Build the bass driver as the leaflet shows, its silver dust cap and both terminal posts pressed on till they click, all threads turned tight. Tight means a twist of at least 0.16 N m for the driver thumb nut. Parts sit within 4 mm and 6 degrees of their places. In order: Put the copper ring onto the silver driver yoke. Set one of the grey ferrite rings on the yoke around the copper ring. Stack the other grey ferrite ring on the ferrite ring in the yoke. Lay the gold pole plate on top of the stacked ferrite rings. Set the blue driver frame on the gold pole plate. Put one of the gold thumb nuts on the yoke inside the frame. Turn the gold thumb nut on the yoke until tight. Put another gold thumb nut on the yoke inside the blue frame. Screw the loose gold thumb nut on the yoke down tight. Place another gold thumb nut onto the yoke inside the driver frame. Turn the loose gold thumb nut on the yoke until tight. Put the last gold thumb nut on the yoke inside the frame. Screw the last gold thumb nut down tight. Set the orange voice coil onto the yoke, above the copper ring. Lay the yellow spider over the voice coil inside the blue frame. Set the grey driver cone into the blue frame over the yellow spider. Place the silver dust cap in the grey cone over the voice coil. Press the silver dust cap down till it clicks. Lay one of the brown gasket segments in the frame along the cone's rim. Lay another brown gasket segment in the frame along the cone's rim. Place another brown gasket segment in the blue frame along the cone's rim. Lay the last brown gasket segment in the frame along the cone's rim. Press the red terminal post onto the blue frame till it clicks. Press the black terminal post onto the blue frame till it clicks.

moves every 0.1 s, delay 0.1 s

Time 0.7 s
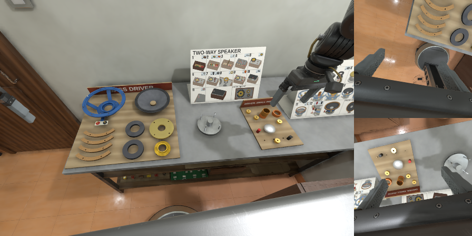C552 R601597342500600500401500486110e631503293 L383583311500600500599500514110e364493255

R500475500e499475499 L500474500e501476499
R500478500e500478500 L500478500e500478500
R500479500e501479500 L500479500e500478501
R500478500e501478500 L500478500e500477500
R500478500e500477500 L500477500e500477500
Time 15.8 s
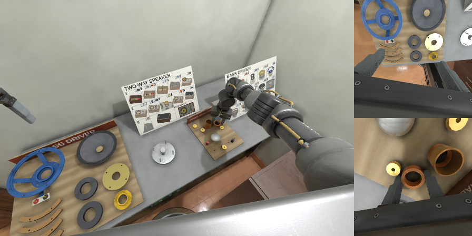C552 R564686384500600500404500527045e576592330 L383584311500600500599500514110e363494255

hold
hold
R500489500
R499477500
R497461499500499500500
R493451496e524483502
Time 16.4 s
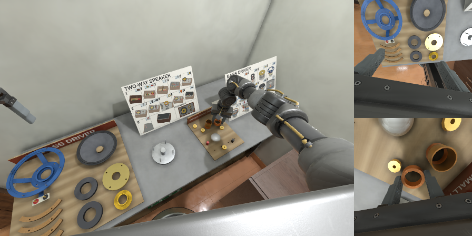C552 R564681383500600500404500527045e580592329 L383584311500600500599500514110e363494255

R483448491500497500500e522474506
R472454484500495500500e517466509
R461469475499492500500e506471509
R454483469499491500500e496481508
R449497467499491500500e484490508
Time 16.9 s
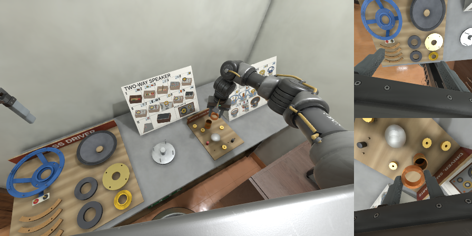C552 R552661377500600501402500519045e589580332 L383584311500600500599500514110e363494255

R447505468499490500500e476491509
R447509468499490500500e470489510
R448510469499490500500e467489509
R448510468500490500500e463495507
R448511469500491500500e461503503
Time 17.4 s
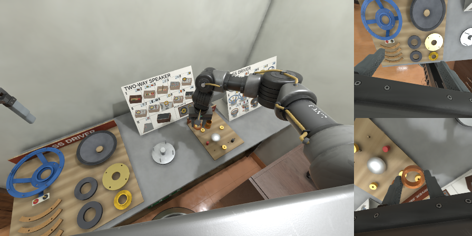C552 R526664362501600500400501503045e578575336 L383584311500600500599500514110e363494255

R448510469500491501500
R448510469500490501500
R448510469500490500500
R447511468500490500500
R449510470500491500500
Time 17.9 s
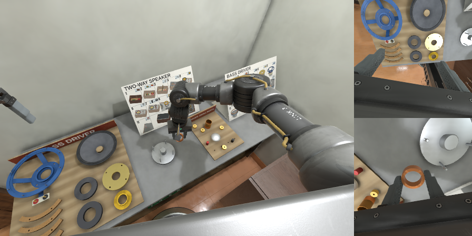C552 R501669347501600500401501487045e558579336 L383583311500600500599500514110e363494255

R452509471500491500500
R463507478500493500500
R474505484500495501500e474501493
R487503492e487499497
hold
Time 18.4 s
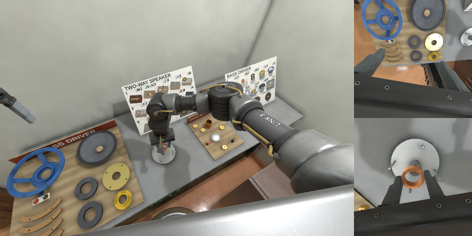C552 R483673336500600500403500475045e539583332 L383584311500600500599500514110e364494255

R500500500500500500500
R501499500
hold
R500502500
R500508500
